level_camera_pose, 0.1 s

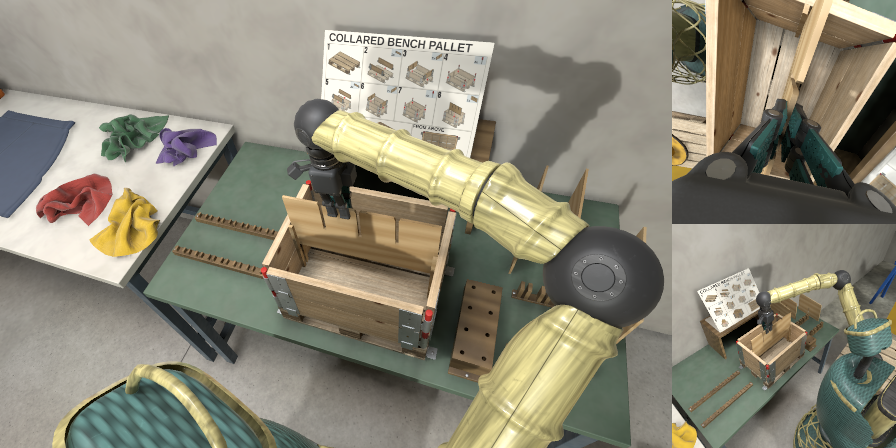R -69 696 569, 6 100 -3, 33 1 94, 6. Base. Camera 1062, -9 79 60, 99 11 0
R483674392506600497533501594006 B500500500

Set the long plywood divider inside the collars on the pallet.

R483678392506600497533501594000
